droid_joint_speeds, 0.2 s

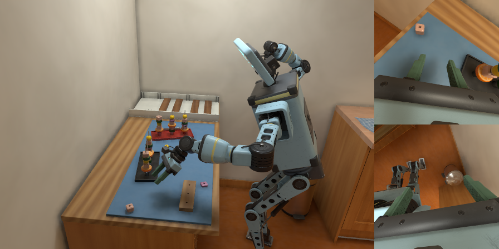R joints 88 118 -9 134 -37 116 -141, 157 -396 1195, 0 0 -100, 1 -100 0, 110. L joints 94 94 -74 104 -128 57 62, 490 655 988, 57 43 -70, 62 -78 2, 47. Torso joints 420. Base. Camera 29 1569 1761, 30 -84 -45, -94 -34 2

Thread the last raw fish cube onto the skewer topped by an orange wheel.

[-0.01, 0.00, 0.01, 0.00, 0.00, 0.00, 0.00, 0.00, -0.08, -0.12, 0.07, -0.75, 0.19, -0.22, -0.33, 0.57, 0.000, 0.000, 0.000, 0.00]
